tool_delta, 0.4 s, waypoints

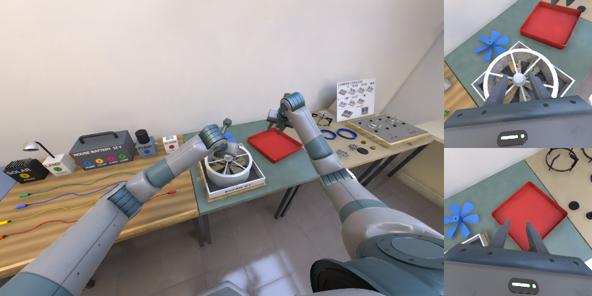R 287 466 689, 5 85 53, 94 14 -31, 46. L 29 485 526, 22 78 58, 93 0 -36, 56. Camera 611, 0 65 76, 100 0 0

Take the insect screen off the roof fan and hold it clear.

R500500500 L493500516500500500500
